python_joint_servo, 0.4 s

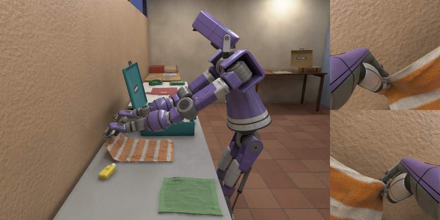R joints 62 3 -32 33 -69 -14 98, 750 -124 147, 65 0 -76, 76 0 65, 0, tips 15 47 121, 28 53 125, 4 57 125, -13 50 122. L joints 67 5 -53 30 -60 -20 109, 751 109 147, 65 0 -76, -76 0 -65, 0, tips 14 -41 125, 21 -51 126, 2 -49 125, -12 -47 121. Torso joints 507. Base. Camera 378 1394 683, 2 -96 -28, -100 -2 -2
right.servo_j([1.082, 0.055, -0.561, 0.572, -1.196, -0.249, 1.706])
right.gripper.move(0.000)
right.move_thumb(0.015, 0.047, 0.121)
right.move_index(0.028, 0.053, 0.125)
right.move_middle(0.004, 0.057, 0.125)
right.move_ring(-0.013, 0.050, 0.122)
left.servo_j([1.165, 0.086, -0.928, 0.523, -1.044, -0.347, 1.909])
left.gripper.move(0.000)
left.move_thumb(0.014, -0.041, 0.125)
left.move_index(0.021, -0.051, 0.126)
left.move_middle(0.002, -0.049, 0.125)
left.move_ring(-0.012, -0.047, 0.121)
torso.move(0.507)
base.move(0.000, 0.000, 0.000)

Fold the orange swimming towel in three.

right.servo_j([1.010, 0.087, -0.558, 0.704, -1.042, -0.282, 1.540])
right.move_thumb(0.019, 0.071, 0.108)
right.move_index(0.019, 0.036, 0.116)
right.move_middle(0.005, 0.046, 0.120)
left.servo_j([1.102, 0.138, -0.912, 0.667, -0.938, -0.392, 1.776])
left.move_thumb(0.019, -0.077, 0.105)
left.move_index(0.018, -0.028, 0.114)
left.move_middle(0.005, -0.039, 0.120)
left.move_ring(-0.012, -0.047, 0.122)
